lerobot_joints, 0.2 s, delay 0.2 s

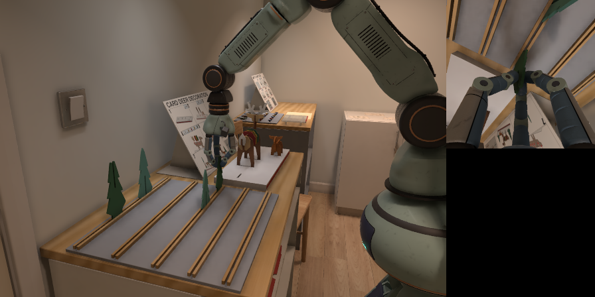R joints 5 27 100 1 46 -5, 493 -46 106, 0 0 -100, 100 -2 0, 5, tips 0 -12 148, 9 6 147, -7 5 148. Torso joints 285. Base. Camera 205 824 422, 29 -91 -29, -95 -30 0
{"j1.pos": 5.3, "j2.pos": 27.0, "j3.pos": 99.8, "j4.pos": 1.1, "j5.pos": 45.8, "j6.pos": -4.9, "grip.pos": 4, "thumb_x.pos": 0.0, "thumb_y.pos": -11.8, "thumb_z.pos": 147.7, "index_x.pos": 9.3, "index_y.pos": 5.9, "index_z.pos": 147.4, "middle_x.pos": -7.3, "middle_y.pos": 5.5, "middle_z.pos": 148.2, "t1.pos": 285.4, "forward.pos": 0.0, "left.pos": 0.0, "turn_left.pos": 0.0}

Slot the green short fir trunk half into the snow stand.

{"j1.pos": 5.3, "j2.pos": 26.3, "j3.pos": 99.7, "j4.pos": 1.1, "j5.pos": 46.6, "j6.pos": -4.9, "grip.pos": 30, "thumb_x.pos": 0.0, "thumb_y.pos": 23.1, "thumb_z.pos": 122.1, "index_x.pos": -27.0, "index_y.pos": -15.7, "index_z.pos": 110.9, "middle_x.pos": 28.4, "middle_y.pos": -17.2, "middle_z.pos": 109.2, "t1.pos": 285.4, "forward.pos": 0.0, "left.pos": 0.0, "turn_left.pos": 0.0}
